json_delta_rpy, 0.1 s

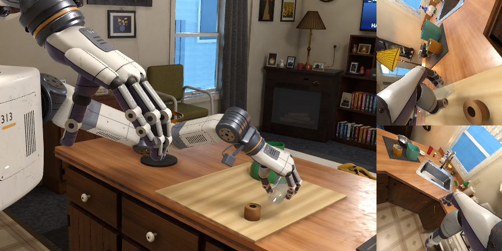R 460 -336 1293, 0 0 -100, 100 0 0, 96, tips 15 -12 123, 21 106 124, 4 106 125, -13 107 122, -28 104 102. L 692 288 999, 18 39 -90, -96 28 -7, 36, tips 15 -19 124, 25 -70 125, 7 -70 125, -10 -42 56, -22 -42 51. Base. Camera 636 -831 1449, -17 95 -25, 98 18 3

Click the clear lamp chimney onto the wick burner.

{"left": {"position": {"x": -8.9, "y": 15.2, "z": 8.5}, "rotation": {"roll": -3.4, "pitch": -0.5, "yaw": 2.0}, "grip": 0.22}}
